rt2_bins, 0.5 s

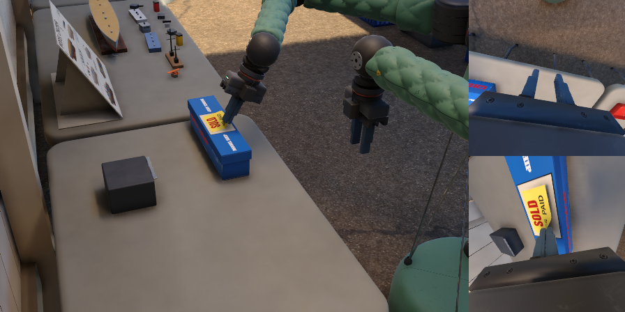R 712 -419 108, 46 -10 -88, -87 17 -47, 0. L 580 -52 182, 0 0 -100, 20 98 0, 32. Camera 1358 709 836, -43 -72 -55, -86 51 0

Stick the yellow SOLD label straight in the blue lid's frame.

0 128 128 124 128 128 128 255 128 128 128 128 128 128 181
